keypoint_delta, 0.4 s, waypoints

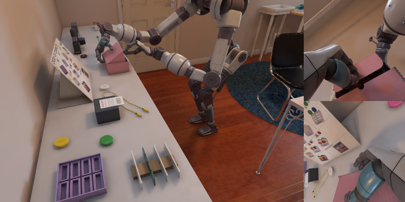R -339 518 1371, 52 26 -81, -69 68 -23, 87, tips 21 4 153, 29 112 154, 6 112 155. L -198 519 1415, -90 32 -30, 30 95 10, 0, tips 21 -51 153, 30 -63 154, 6 -60 152. Base. Camera 1448, -1 56 83, 100 2 0

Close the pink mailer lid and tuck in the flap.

R498501499493493496507495500t500500500i500501500m500495500 L475471491512521503508523501t503481493i499513495m500502499 B500500500
